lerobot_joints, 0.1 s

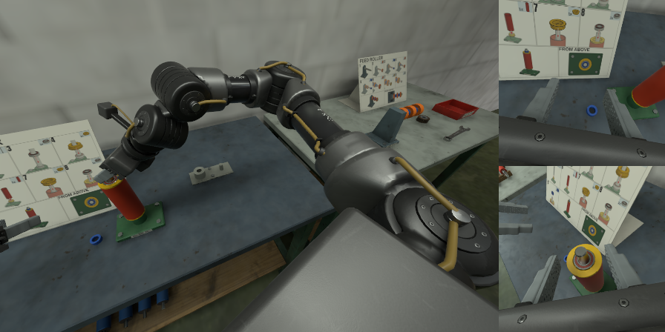R joints 95 26 -79 116 -59 -28 -52, 576 1 248, 58 57 -58, 70 -71 0, 59. L joints 67 50 -52 121 -65 -31 -69, 602 212 186, 70 -41 -58, -50 -86 0, 59. Torso joints 744. Base. Head -39 44. Camera 114 -52 564, 56 -46 -69, -63 -77 0
{"right_j1.pos": 95.0, "right_j2.pos": 25.7, "right_j3.pos": -79.3, "right_j4.pos": 116.5, "right_j5.pos": -59.5, "right_j6.pos": -28.5, "right_j7.pos": -51.6, "right_grip.pos": 53, "left_j1.pos": 67.1, "left_j2.pos": 49.6, "left_j3.pos": -52.3, "left_j4.pos": 121.2, "left_j5.pos": -65.2, "left_j6.pos": -31.2, "left_j7.pos": -68.7, "left_grip.pos": 53, "t1.pos": 744.0, "forward.pos": 0.0, "left.pos": 0.0, "turn_left.pos": 0.0, "pan.pos": -39.2, "tilt.pos": 43.7}

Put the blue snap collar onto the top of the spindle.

{"right_j1.pos": 96.9, "right_j2.pos": 30.3, "right_j3.pos": -79.5, "right_j4.pos": 120.6, "right_j5.pos": -63.7, "right_j6.pos": -28.5, "right_j7.pos": -44.7, "right_grip.pos": 53, "left_j1.pos": 61.2, "left_j2.pos": 48.7, "left_j3.pos": -52.8, "left_j4.pos": 116.2, "left_j5.pos": -58.7, "left_j6.pos": -24.7, "left_j7.pos": -84.1, "left_grip.pos": 53, "t1.pos": 746.1, "forward.pos": -0.1, "left.pos": 0.0, "turn_left.pos": 0.0, "pan.pos": -39.1, "tilt.pos": 43.7}
